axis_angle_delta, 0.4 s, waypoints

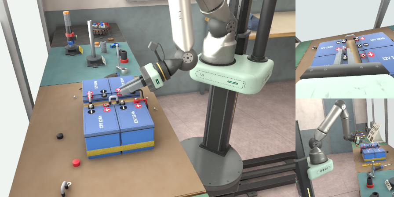R 577 -101 920, 69 -61 -39, -68 -73 -8, 14. Camera 1133 392 1312, -70 -51 -50, -58 81 -1

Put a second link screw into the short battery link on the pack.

position: -5.0 -1.3 0.9; rotation: 0.85 -0.27 -0.46 43.2
